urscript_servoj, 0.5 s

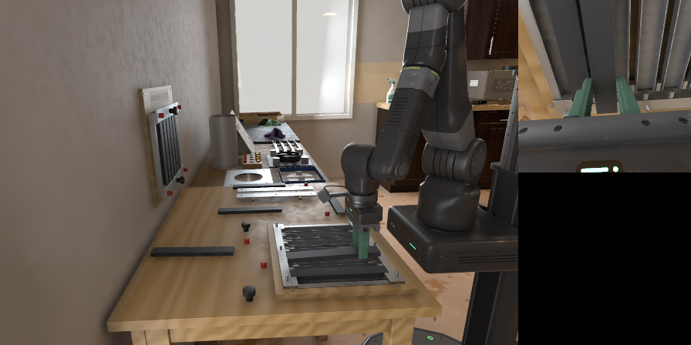R joints -36 34 120 3 27 33, 338 126 52, -4 0 -100, 1 -100 0, 29. Torso joints 459. Base. Camera 591 824 464, -2 -96 -29, -100 3 -3
servoj([-0.6239, 0.5967, 2.1022, 0.0478, 0.4787, 0.5696])
rq_move(187)
set_torso([0.459])
set_base([0.000, 0.000, 0.0000])

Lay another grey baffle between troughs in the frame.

servoj([-0.6320, 0.5908, 2.1217, 0.0523, 0.4666, 0.5726])
rq_move(254)
